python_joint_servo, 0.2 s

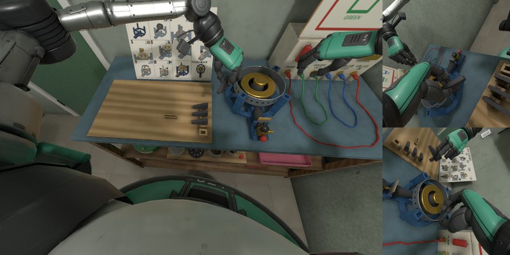R joints 75 70 -65 100 105 -58 -59, 536 -258 222, 34 -3 -94, 23 97 6, 19, tips 15 30 124, 24 64 125, 6 64 125, -10 40 66, -21 39 60. L joints 96 35 -95 92 120 -56 -64, 479 -6 184, 14 -9 -99, 31 95 -4, 7, tips 15 -36 124, 24 -57 126, 7 -58 125, -10 -43 56, -22 -42 51. Torso joints 277. Base. Head 14 57. Camera 105 17 512, 45 13 -88, 24 -97 -2
right.servo_j([1.311, 1.221, -1.130, 1.750, 1.832, -1.006, -1.032])
right.gripper.move(0.019)
right.move_thumb(0.015, 0.030, 0.124)
right.move_index(0.024, 0.064, 0.125)
right.move_middle(0.006, 0.064, 0.125)
right.move_ring(-0.010, 0.040, 0.066)
right.move_little(-0.021, 0.039, 0.060)
left.servo_j([1.676, 0.609, -1.655, 1.600, 2.098, -0.980, -1.124])
left.gripper.move(0.007)
left.move_thumb(0.015, -0.036, 0.124)
left.move_index(0.024, -0.057, 0.126)
left.move_middle(0.007, -0.058, 0.125)
left.move_ring(-0.010, -0.043, 0.056)
left.move_little(-0.022, -0.042, 0.051)
torso.move(0.277)
base.move(0.000, 0.000, 0.000)
head.move(0.248, 0.999)

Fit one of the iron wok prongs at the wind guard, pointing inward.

right.gripper.move(0.020)
right.move_thumb(0.015, 0.029, 0.125)
right.move_ring(-0.010, 0.040, 0.065)
left.servo_j([1.708, 0.591, -1.681, 1.589, 2.027, -0.894, -0.949])
left.gripper.move(0.000)
left.move_thumb(0.016, -0.053, 0.118)
left.move_index(0.022, -0.048, 0.122)
left.move_middle(0.006, -0.051, 0.122)
left.move_little(-0.021, -0.041, 0.052)
